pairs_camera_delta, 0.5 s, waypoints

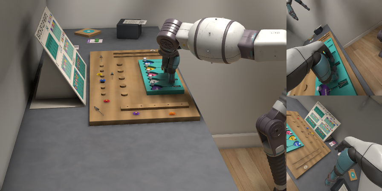R -11 -480 2154, 0 92 40, -88 19 -43, 119, tips 21 -14 152, 30 130 154, 6 130 155. L 100 -62 1812, -2 89 46, 9 46 -88, 8, tips 24 -36 133, 27 -76 135, 9 -54 88. Camera 696, 0 -92 -40

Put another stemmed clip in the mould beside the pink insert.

R: position x=+0 y=+0 z=+0 | L: position x=-9 y=-17 z=-4 rotation rx=+0.0 ry=-3.6 rz=-1.5 grip=+1 thumb thumb_x=+0 thumb_y=-1 thumb_z=+0 index index_x=+0 index_y=-1 index_z=+0 middle middle_x=+0 middle_y=+0 middle_z=+4
